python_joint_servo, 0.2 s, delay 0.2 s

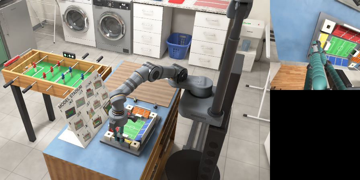R joints -9 -59 56 53 -24 83 -14, 403 475 82, 0 -1 -100, 85 -53 1, 22. Torso joints 757. Base. Camera -68 1370 1173, 31 -74 -60, -92 -39 1
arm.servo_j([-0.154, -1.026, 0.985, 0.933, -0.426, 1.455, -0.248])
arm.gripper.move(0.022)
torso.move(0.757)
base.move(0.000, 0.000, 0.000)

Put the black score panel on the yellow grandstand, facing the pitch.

arm.servo_j([-0.151, -1.031, 0.986, 0.936, -0.426, 1.449, -0.244])
arm.gripper.move(0.033)
